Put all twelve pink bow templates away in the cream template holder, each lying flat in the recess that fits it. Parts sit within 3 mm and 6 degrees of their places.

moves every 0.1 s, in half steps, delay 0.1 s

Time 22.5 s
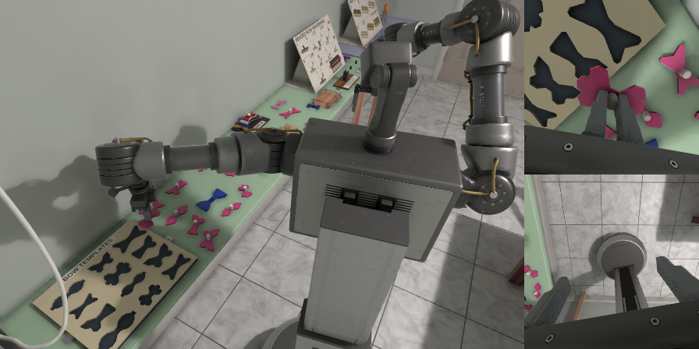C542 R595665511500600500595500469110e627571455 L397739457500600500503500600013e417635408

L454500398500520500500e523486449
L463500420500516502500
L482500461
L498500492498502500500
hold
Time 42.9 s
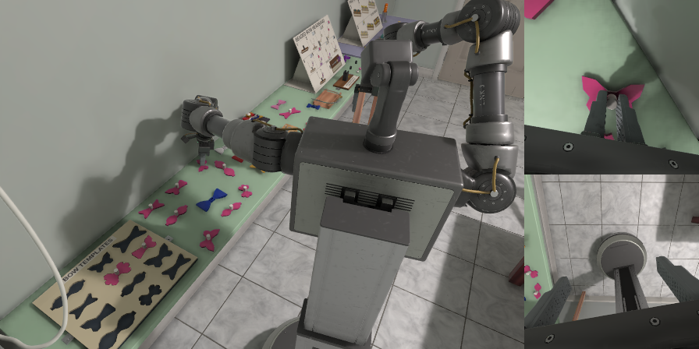C542 R595665511500600500595500469110e627571455 L433760561483599497484500599013e445664509

hold
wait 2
L500484500
L500464500
L498436494
L493418480
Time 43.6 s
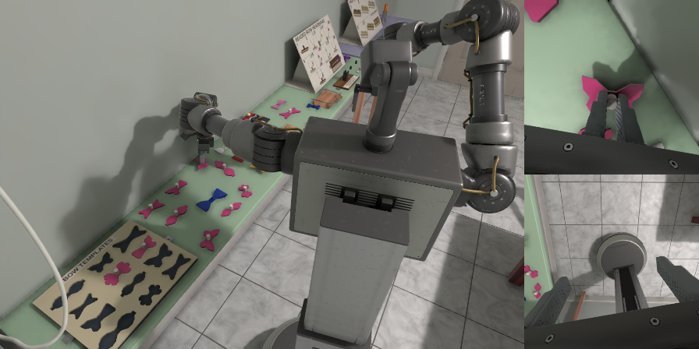C542 R595665511500600500595500469110e627571455 L433753561483599498484500599013e442661508

L486418457
L476432431e436454437
L467458410500502500500e429462418
L462480396498504500500
L458494394498508498500
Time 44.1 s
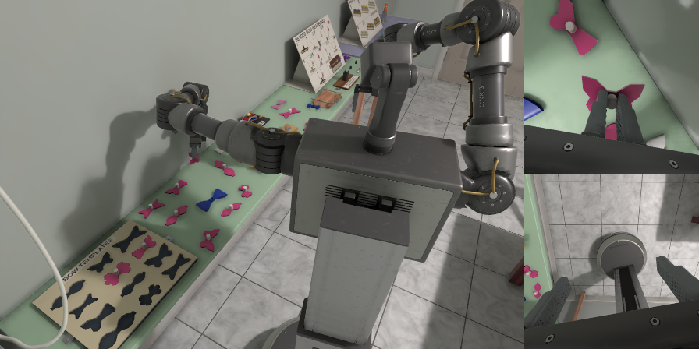C542 R595665511500600500595500469110e627572454 L426739543483598498486499599013e426651490

L456498394498514498500
L454500396500518500500
L452500399500518500500
L450500397500518500500
L448500397500518500500e476480391
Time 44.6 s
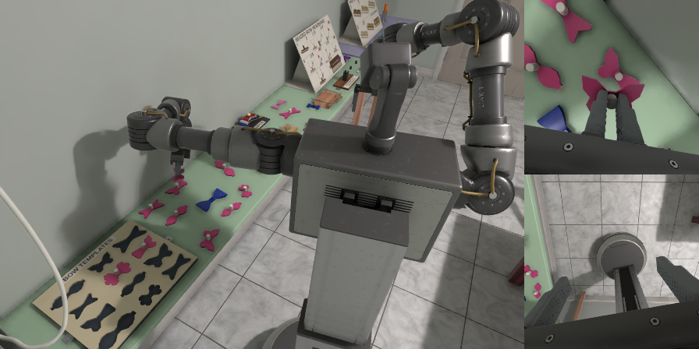C542 R595665511500600500595500469110e627572454 L414739519483599500499500600013e415650467

Re500496504 L448498399500520500500e484472395
L446498401500520500500e490476396
L446500403500520500500
L444500401500520500500
L444500401500522500500
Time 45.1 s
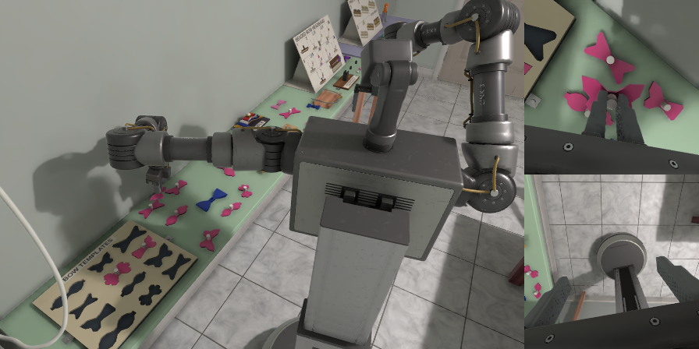C542 R595665511500600500595500469110e628571455 L400739493483599503517500598013e411644439

L444498401500522500500e513488409
L442498401500522500500
L444500403500520500500
L442500401500520500500
L445500405500520500500e522490435
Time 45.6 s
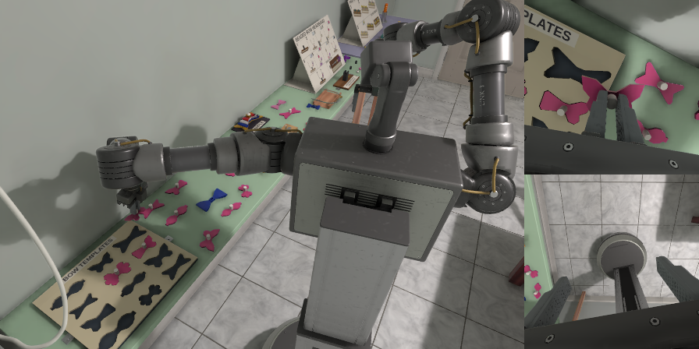C542 R595665511500600500595500469110e627571455 L384739467484599506536500593013e414640415

L444498403500520502500e521492445
L444500401500520502500e519494453
L444502401500520500500e516496463
L447508405500518500500e512504471
L455522416500516502500
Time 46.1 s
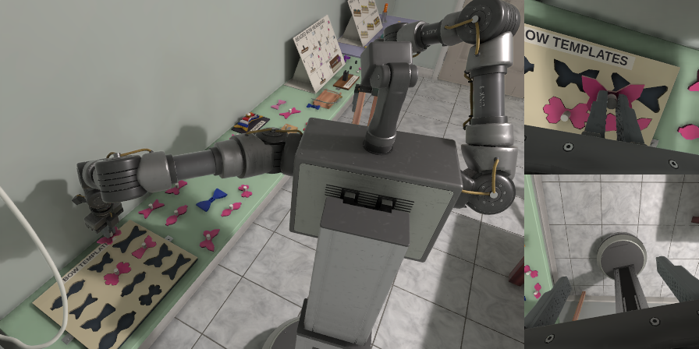C542 R595665511500600500595500469110e627571455 L367739439486599509554500584013e419638400

L464538432500512502500
L478544457498510500500
L491538482498506500500
L498522498
hold
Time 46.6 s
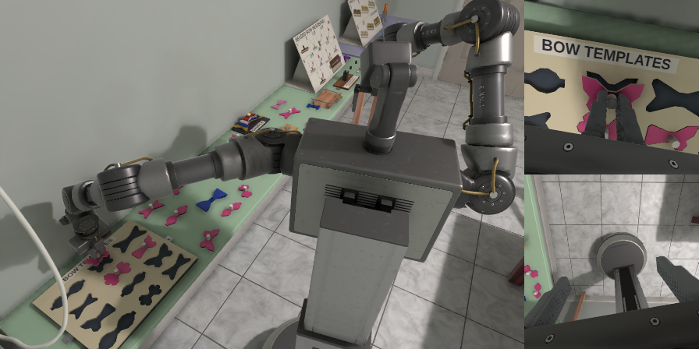C542 R594665511500600500595500469110e627571455 L362749429486599510560500580013e419644400

L502498500
L502498498500502500500
hold
hold
L500520502
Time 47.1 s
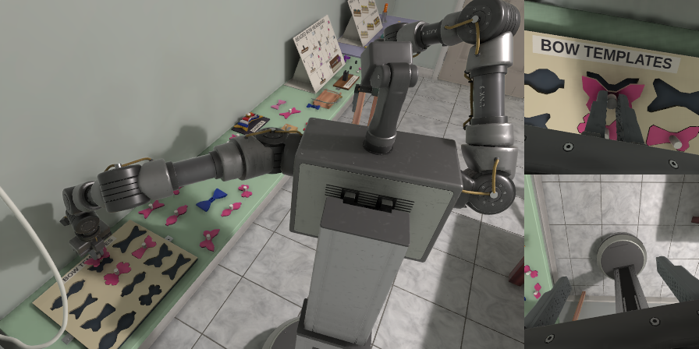C542 R595665511500600500595500469110e627571455 L362748429486599510560500580013e419644400

L500538502
L500536502500500502500
L500524500
L502516498
L502512500
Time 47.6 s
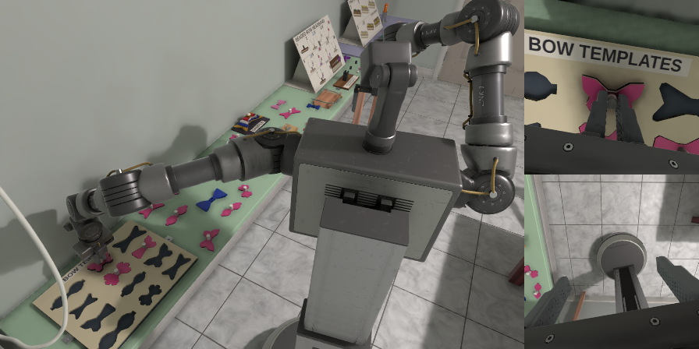C542 R594665511500600500595500469110e627571455 L362756429486598510560501580013e418649401

L502510500
L500510500
hold
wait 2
L500500500500500500519
hold
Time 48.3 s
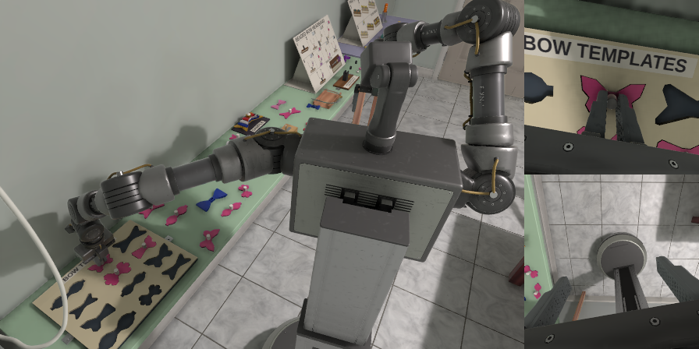C542 R595665511500600500595500469110e627571455 L362758429485598510560501580013e418652402

hold
hold
hold
hold
L502490500
L502476500
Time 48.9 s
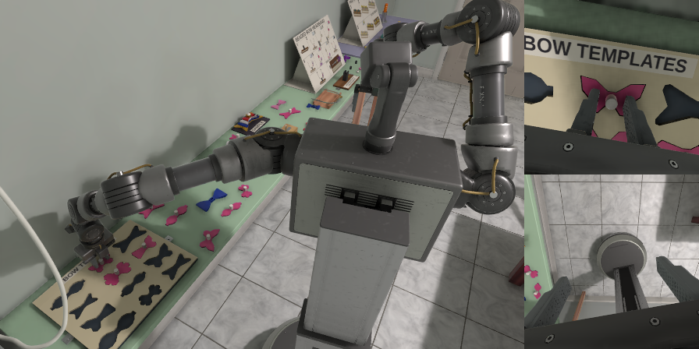C542 R595665511500600500595500469110e627571455 L362758429486598510560501580032e418651402

L502456504500502500500
L509438512500504500500
L522432527500506498500e506446494
L539444550498510498500e504458498
L554462573498512498500
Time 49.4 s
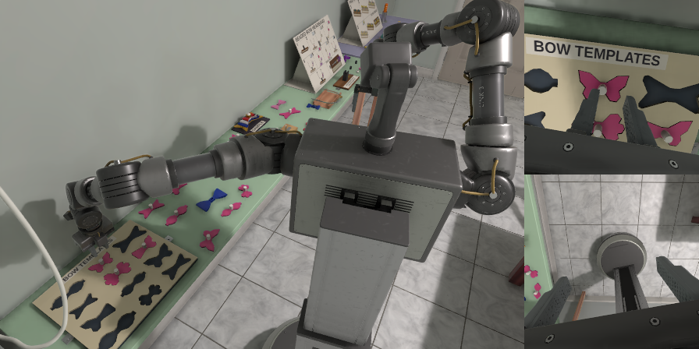C542 R595665511500600500595500469110e627572455 L365745433486599510563501578032e419642400

L561482585498512496500
L565494590500514496500
L565500590500514496500
L567500588498514496500
L567500588498514498500e483504547
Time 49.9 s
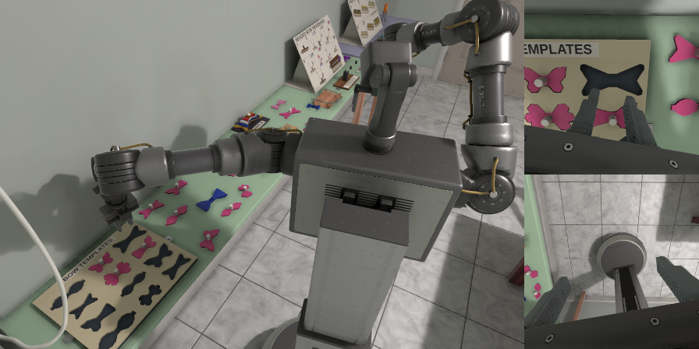C542 R595665511500600500595500469110e627571455 L384741458490599510573500568032e417636408

L567498588498514498500e483510551
L565500590498516496500e481512561
L565500590498516496500e482510569
L565500588498516498500e484510573
L567500588498516498500e486514577
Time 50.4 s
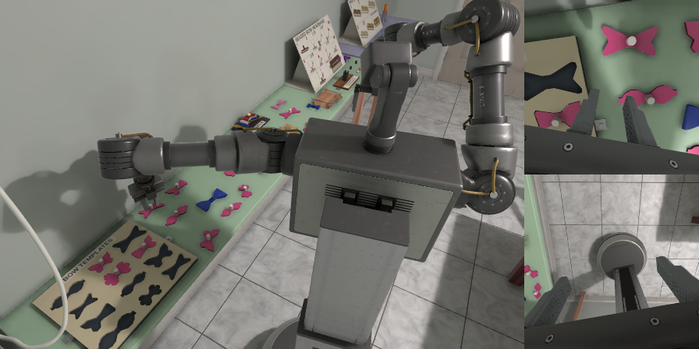C542 R595665511500600500595500469110e627571455 L401741481493599509582501557032e412638424

L567500588496516496500e489516585
L567500588496516496500e493516591
L565500588496516498500e497522592
L565500588498516498500
L565498590498514498500
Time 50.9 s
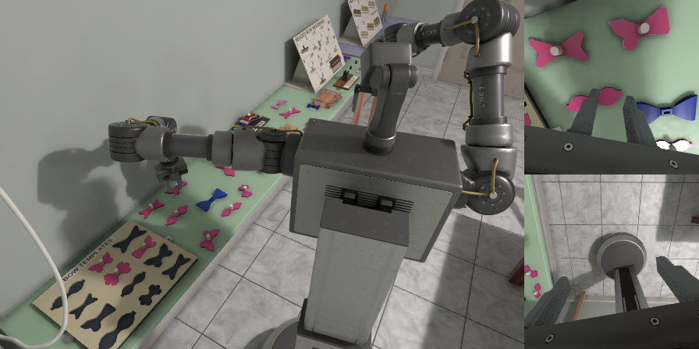C542 R595665511500600500595500469110e627572454 L418741502496600506589501546032e411642442

L567500588498514498500
L567500588498516498500
L567500590496516498500
L567498590496514500500
L565500588498514500500
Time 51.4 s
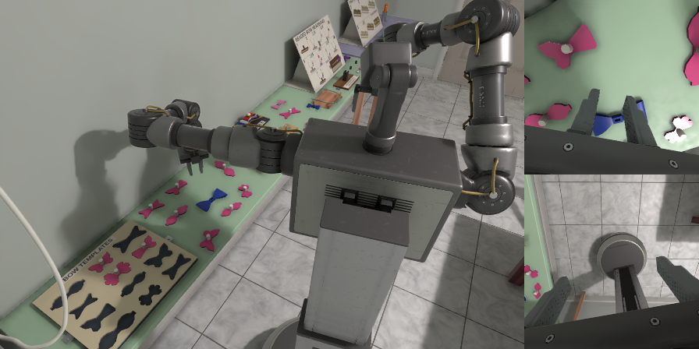C542 R595665511500600500595500469110e627571455 L437741527499600503595500532032e417650473

L567500588498514498500
L565502588498514498500e549514595
L565508588498514500500e560516599
L559522581498512500500e561520587
L548542561498510500500e554526567
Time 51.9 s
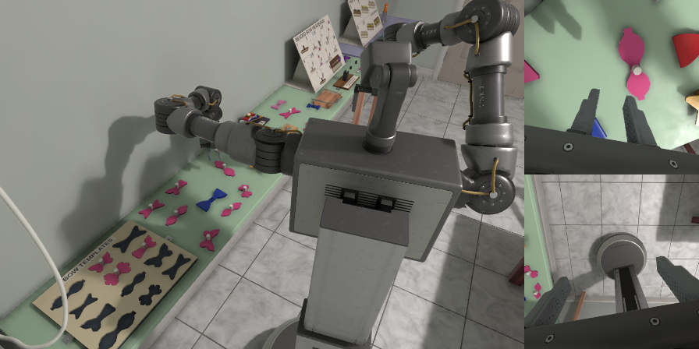C542 R595665511500600500595500469110e627571455 L453742548500600501598500521032e428654493

L532548540500508500500
L515544519500506500500
L502530504
hold
hold
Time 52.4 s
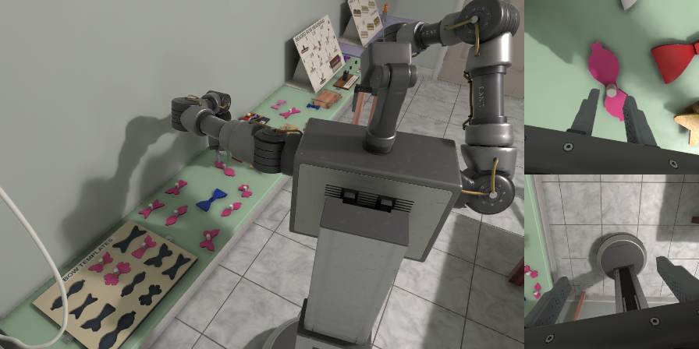C542 R594665511500600500595500469110e627572455 L459753555500600500599500516032e438660504

hold
hold
hold
L500508500
L502518500
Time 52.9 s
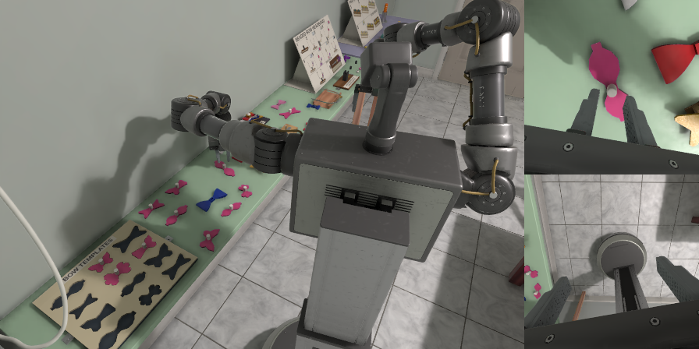C542 R595665511500600500595500469110e627572455 L459753555500600500599500516032e438660504

L502530500
L502534500
L502530500
L500520498500500500468
L500510500
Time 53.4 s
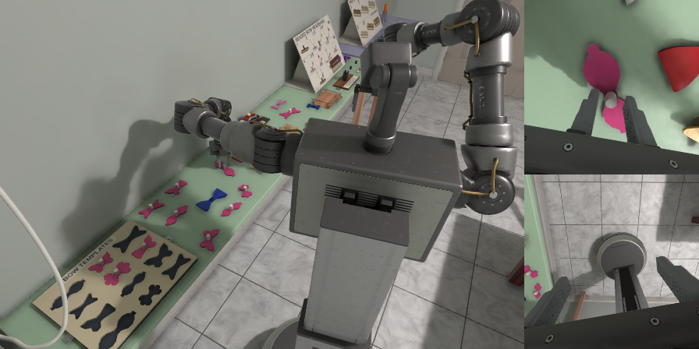C542 R595665511500600500595500469110e627572455 L459760555500600500599500516032e440663505

L500504500
hold
hold
hold
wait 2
L500484500
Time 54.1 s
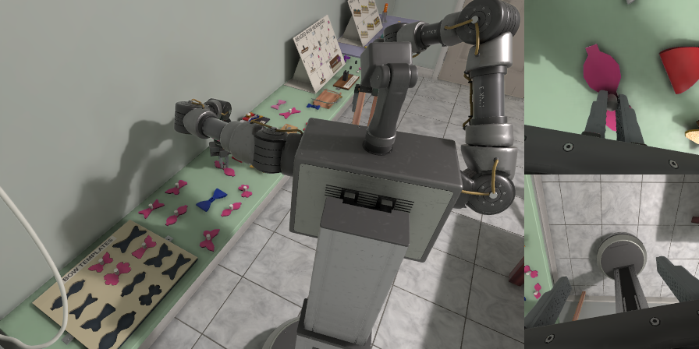C542 R595665511500600500595500469110e627572455 L459761555500600500599500516013e440664505

L500462500
L498434494500492500500
L495416482500484500500
L486416459500478500500
L474430435498472500500
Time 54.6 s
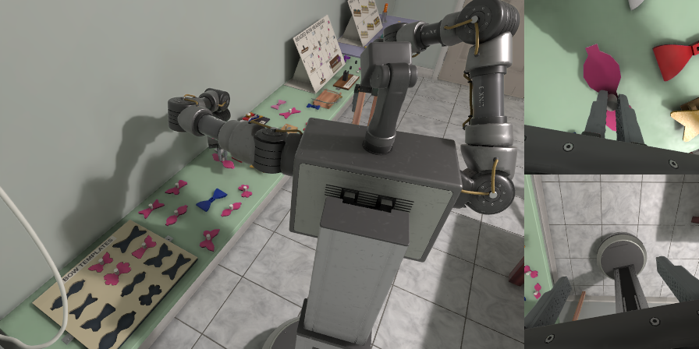C542 R595665511500600500595500469110e627572455 L457745552500600501597500526013e434657499

L463456412498466500500
L458478400498462498500
L458494392500462498500
L458498394500460500500
L460500396498460500500
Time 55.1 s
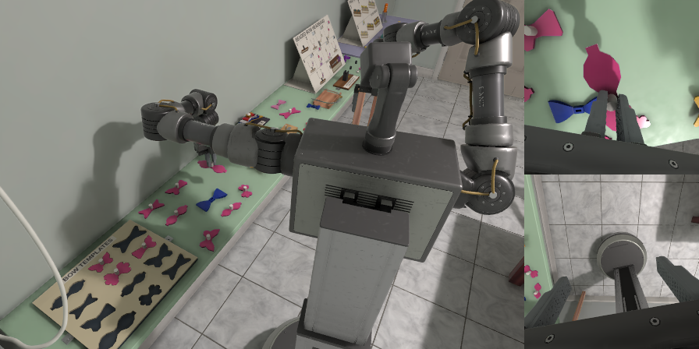C542 R594665511500600500595500469110e627572455 L448738529500600501585500553013e421652482

L460500400498460498500
L463500404500462498500
L461500404500462500500e477478403
L463498404500462500500
L463500404500460500500
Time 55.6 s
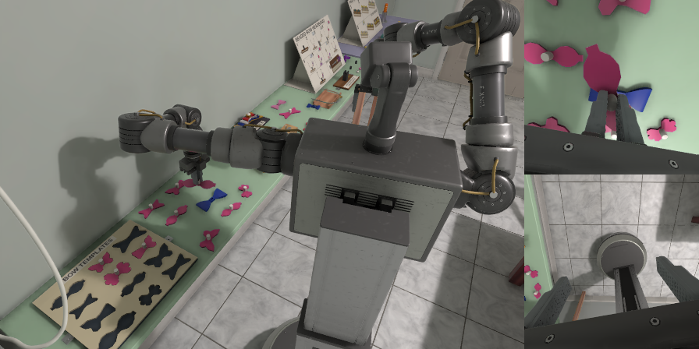C542 R595665511500600500595500469110e627571455 L437738504500600500561500579013e413645457

L463500404498460500500
L463498406498460500500e501478404
L463498406500462500500e506480397
L461500406500462500500e512484401
L460500402500462500500e518482399
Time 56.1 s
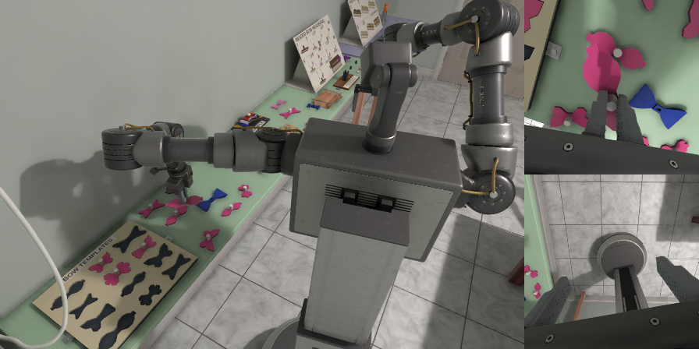C542 R595665511500600500595500469110e627571455 L426738479500600500529500596013e411639431

L460500400500462500500e524482400
L460498398500460500500e531482402
L458498396498460500500e535486404
L458498396500462500500e539490412
L458500394500464500500e543490411
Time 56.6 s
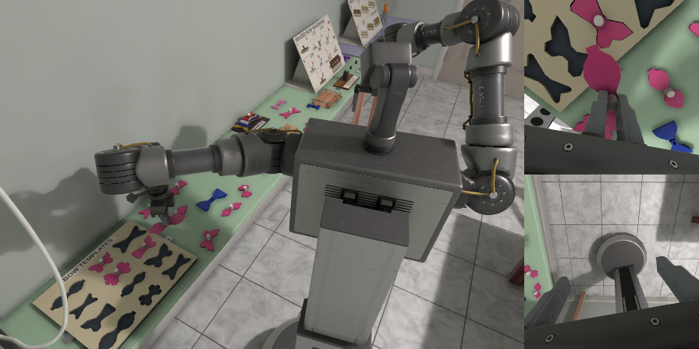C542 R595665511500600500595500469110e627572455 L415738453500600500493500600013e418635405

L460500398500466500500e540478432
L463500408500470500500e530456464
L470500430498478500500e517450489
L481498455498488502500e508462504
L491498478e504480502
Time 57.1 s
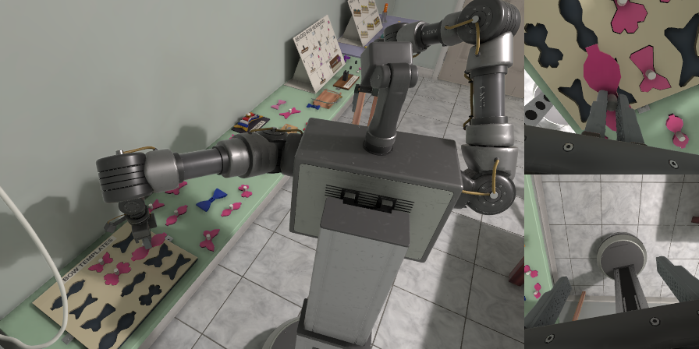C542 R595665511500600500595500469110e627571455 L405738429500600500467500594013e426625391

L498500494500498500500e502494500
hold
hold
L500498500 B499500500
B492500503
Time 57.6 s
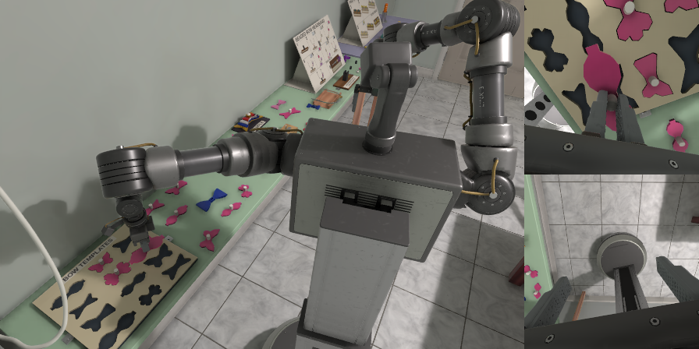C542 R595665511500600500595500469110e627572455 L404739428500600500466500594013e427625391

B478500507
B463500513
B451499517
B443499521
B441499520
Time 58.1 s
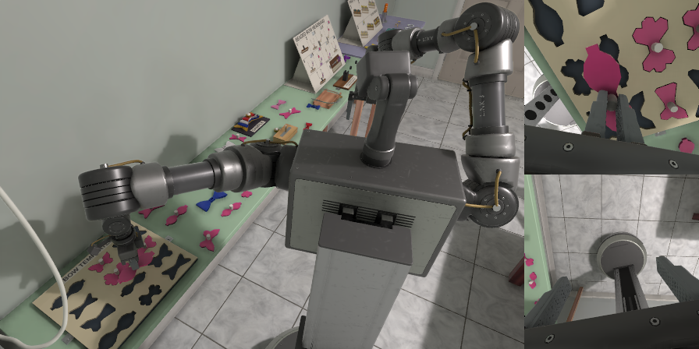C542 R584665494500600500597500474110e619572439 L398738402500600500462500592013e422625366

B442499519
B449499517
B461499513
B476500507
hold
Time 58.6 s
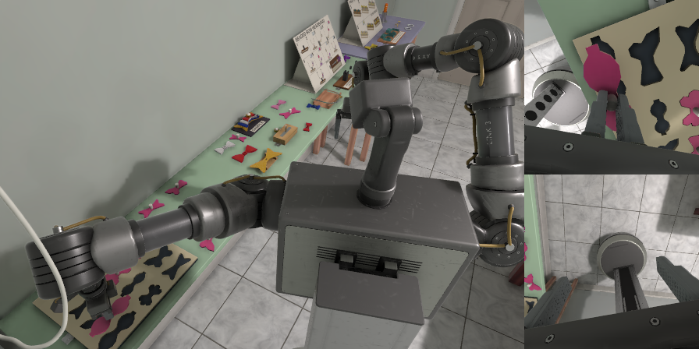C542 R572665472500600500598500479110e611571421 L391738370500600500457500590013e418625338

hold
hold
hold
hold
hold
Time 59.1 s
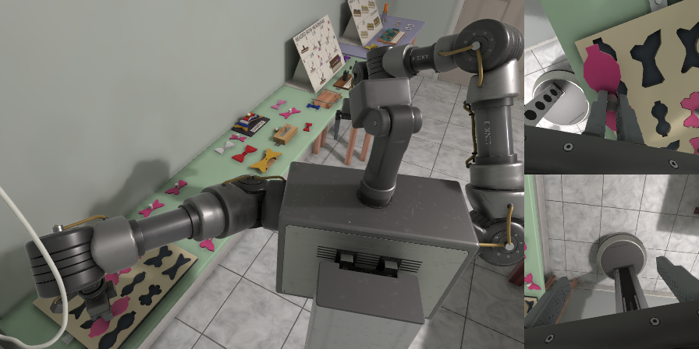C542 R572666473500600500598500479110e611572419 L391738371500600499457501590013e417625335

hold
hold
hold
hold
L500508500
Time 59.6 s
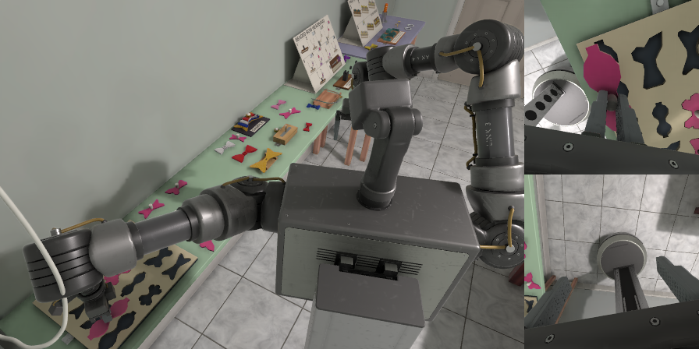C542 R572665472500600500598500479110e610571419 L391738370500600500457500590013e417625335

L500518496e489502515
L500534496e483504521
L500544500e477510527
L500540504e481514521
L500528500e487512515
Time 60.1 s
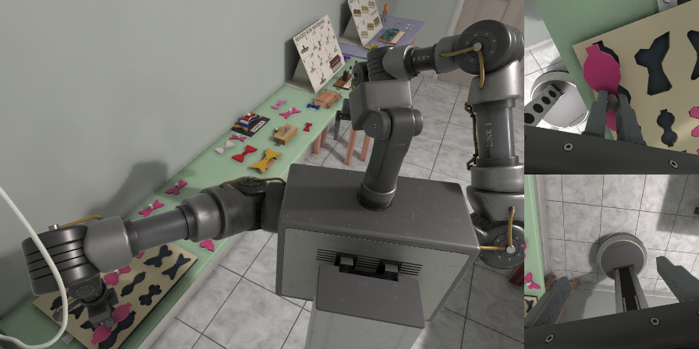C542 R572665472500600500598500479110e611572419 L391747370500600500457500590013e413627340

L502514498e494504506
hold
hold
hold
L500520502
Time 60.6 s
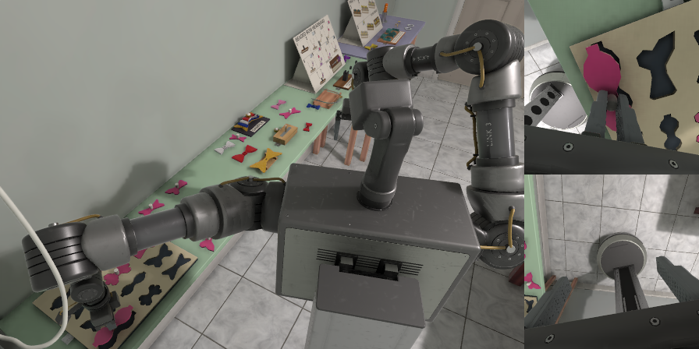C542 R572665472500600500598500479110e610572419 L391749370500600500457500590013e412628341

L500538502
L500540500
L500526498500500502500
L500516500
L502512500
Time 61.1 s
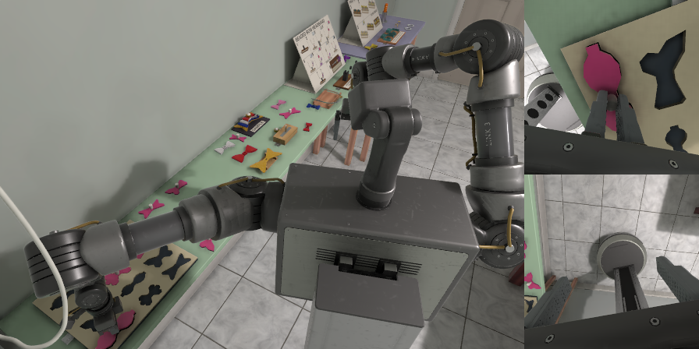C542 R572665472500600500598500479110e611572419 L391756370500600500457500590013e410634342

L502510500
L500510500
hold
hold
hold
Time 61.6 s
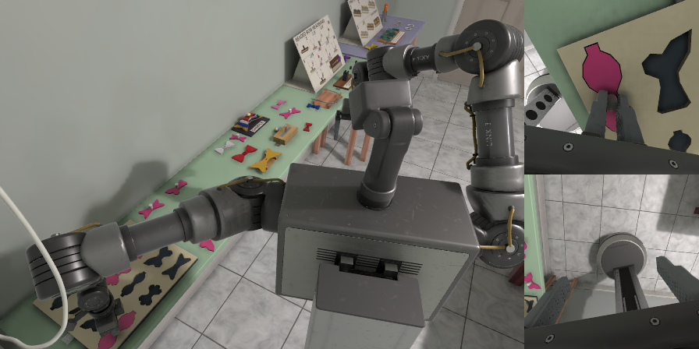C542 R572665472500600500598500479110e610572419 L391759370500600500457500590013e410636342

hold
L502500500500500500519
hold
hold
hold
hold
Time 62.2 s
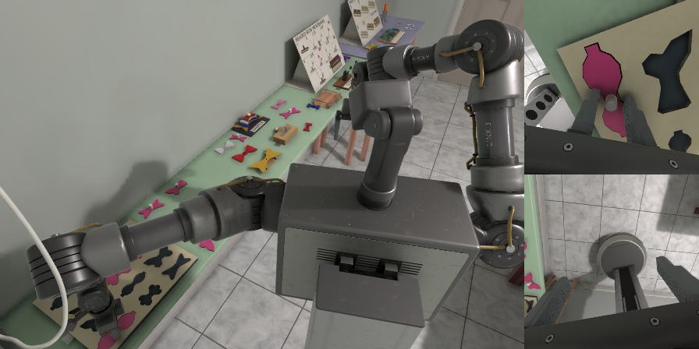C542 R572665472500600500598500479110e610572419 L391759370500600500457500590032e410636342

L500498500
L500496500
L500484500
L500466502
L500444508
L499430522498502502500
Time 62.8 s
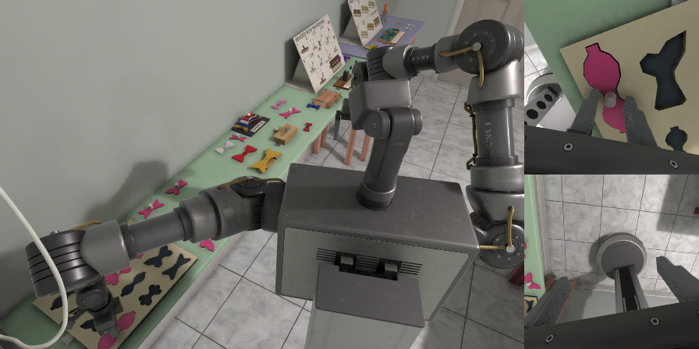C542 R572665472500600500598500479110e610572419 L391754370500600500457500590032e411630342

L499436548498506502500e497454524
L498452576498506502500e484472541
L498474598498506502500e471492558
L496490610498506504500
L494498612498506504500
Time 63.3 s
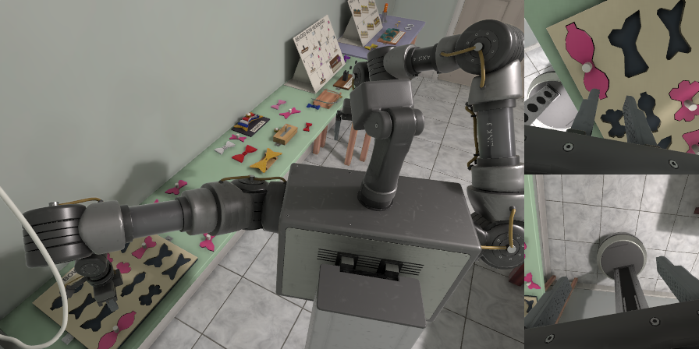C542 R572665472500600500598500479110e610572419 L391741388497600498461500592032e406624355

L496500612500506504500
L496500612500508504500
L496498610498508504500
L498500610498508504500e475536586
L496500610498508504500e481536581
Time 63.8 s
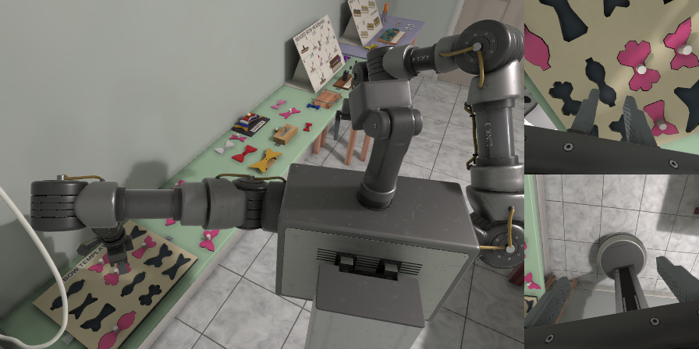C542 R572665472500600500598500479110e610571419 L390741417494600497467500594032e399630377

L496500612500508504500e485542583
L496502610498506504500
L496500612498506506500
L498500610498508506500
L498500610500508504500
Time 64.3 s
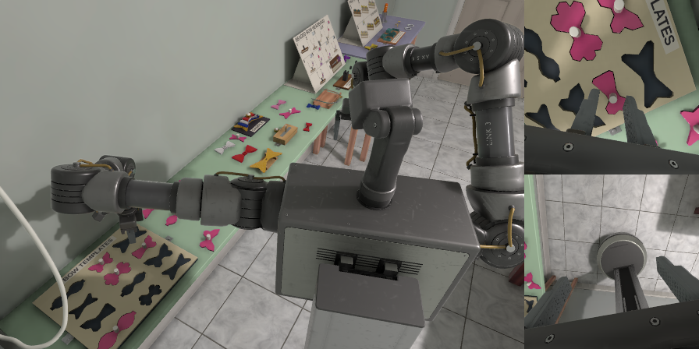C542 R572665472500600500598500479110e610571419 L390741444490599497473501596032e397638396

L496500610500508504500
L496500610498508504500
L496500610498506506500
L496506612500506506500
L498514606500506506500
